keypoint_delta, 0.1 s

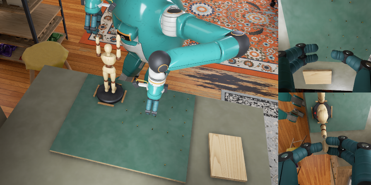R -138 615 856, -2 100 -4, -22 -4 -98, 5, tips 0 -12 129, 12 10 130, -12 11 131. L 94 795 628, 0 100 0, 21 0 98, 24, tips 0 21 129, 12 -20 131, -12 -20 131. Base. Camera 990, 4 75 66, 100 -5 0

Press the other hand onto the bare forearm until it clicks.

R503503501499500492501500503t500504498i500497498m500496498 L500500500499500496501500505t500500500i500500500m500500500
